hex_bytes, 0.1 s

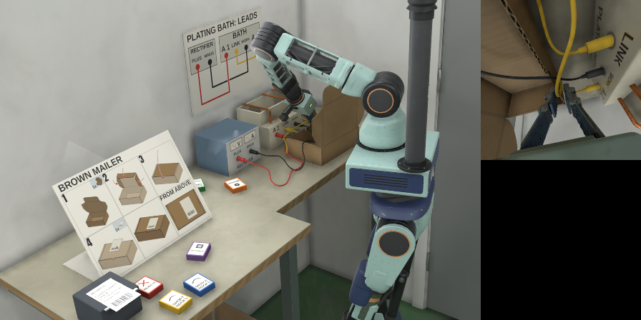R 220 933 2209, 44 77 46, -72 -1 69, 16. Base. Camera 993, -3 43 90, 100 8 0

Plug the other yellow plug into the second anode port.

7E87F07AF800800800E24800800800
